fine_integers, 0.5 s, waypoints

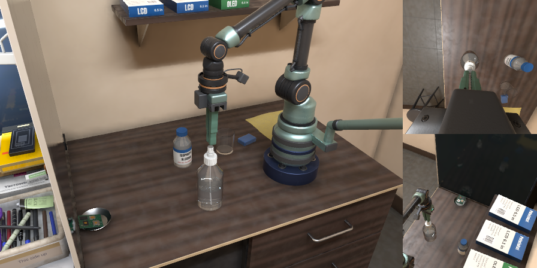R 309 54 952, 1 0 -100, 0 -100 0, 5. Camera 618 741 1421, -33 -79 -52, -92 38 0
30859,5434,95224,-31395,24,-184,472

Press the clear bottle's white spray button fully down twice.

30857,5435,93288,-31402,25,-170,736
